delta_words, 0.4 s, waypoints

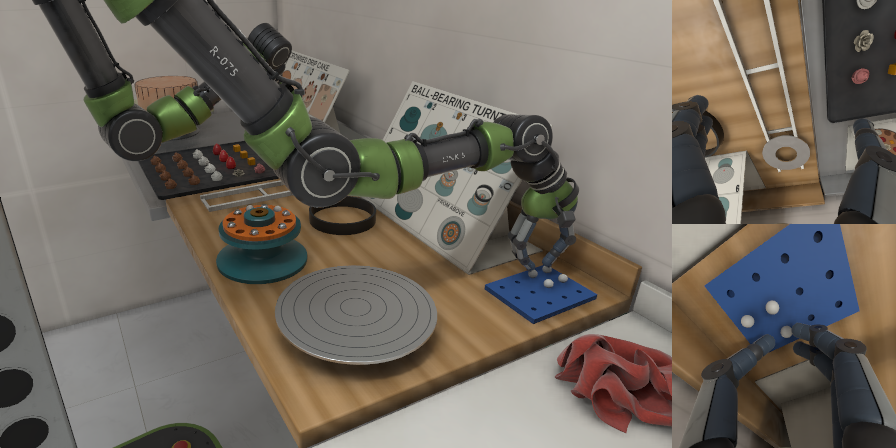R 359 473 806, 0 100 0, -100 0 -9, 19, tips 0 -19 146, 12 17 147, -12 17 146. L -155 391 1255, 0 100 -1, -17 1 98, 126, tips 0 86 139, 12 -85 140, -12 -85 140. Base. Camera 522, 0 45 89, 100 0 0

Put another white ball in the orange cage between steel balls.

R left 1 away 1 tipaway 0t500500500i500499500m500499500 L right 0t500500500i500499500m500500501 B500500500
